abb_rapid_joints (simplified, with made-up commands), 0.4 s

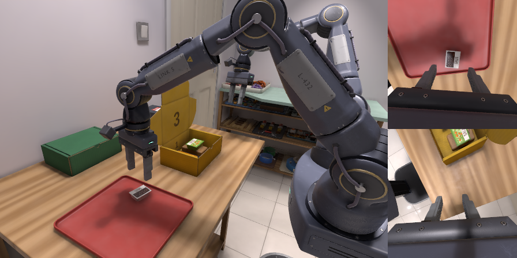R joints 18 21 19 93 -12 67 -65, 468 -228 980, 0 27 -96, 94 -34 -9, 41. L joints -13 46 -32 75 3 59 67, 565 283 874, 0 1 -100, 98 -21 0, 64. Torso joints 469. Base. Camera 190 683 1226, 43 -82 -38, -88 -48 4
T_ROB_R: MoveAbsJ [17.6,21.3,19.3,92.5,-12.4,67.4,-64.5], v10, fine, tool0;
T_ROB_R: g_MoveTo 40.5;
T_ROB_L: MoveAbsJ [-12.8,46.5,-31.8,75.2,2.7,59.2,67.3], v10, fine, tool0;
T_ROB_L: g_MoveTo 64.4;
Set_torso [468.7];
Set_base [0.0,0.0,0.0];

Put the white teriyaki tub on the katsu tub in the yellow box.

T_ROB_L: MoveAbsJ [-10.0,52.0,-30.3,76.6,4.0,52.4,66.4], v150, fine, tool0;
T_ROB_L: g_MoveTo 59.0;
Set_base [0.2,0.0,0.0];
